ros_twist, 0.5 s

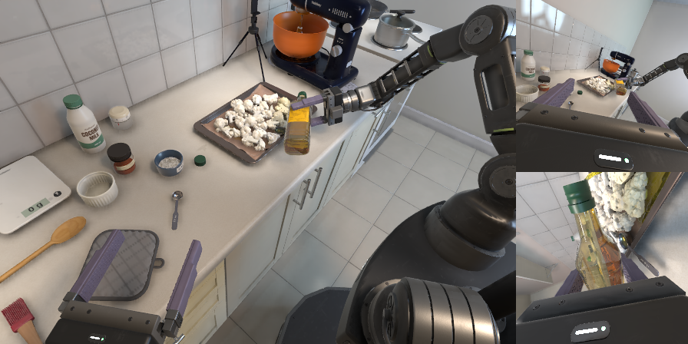R 600 -170 92, 52 81 -25, -20 -18 -96, 65. L 399 417 263, 59 -80 -7, -80 -59 10, 110. Camera 170 466 653, 45 -50 -74, -69 -72 7

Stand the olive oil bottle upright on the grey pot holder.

right_twist: {linear: {x: 0.000, y: 0.011, z: 0.052}, angular: {x: -0.34, y: -0.28, z: 0.02}}
right_gripper: {position: 0.060}
left_twist: {linear: {x: 0.000, y: 0.000, z: 0.000}, angular: {x: 0.00, y: 0.00, z: 0.00}}
left_gripper: {position: 0.110}
